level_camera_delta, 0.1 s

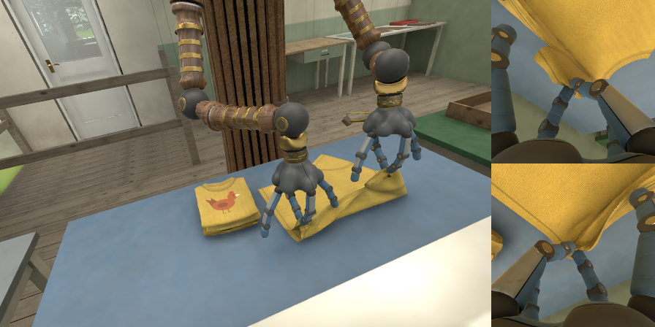R 99 521 511, 6 99 -16, 40 -17 -90, 0, tips 0 -8 179, 115 0 177, -1 11 180, -115 0 177. L 373 452 622, 6 98 -19, -34 20 92, 0, tips 0 7 180, 116 0 177, 0 -12 180, -115 0 177. Base. Camera 586, -6 54 84, 99 11 0

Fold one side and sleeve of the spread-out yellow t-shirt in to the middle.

R499501502499497501500t500531476i501500500m501453459r500500501 L497501505500500500500t500465473i500500500m500547460r500500500 B500500500
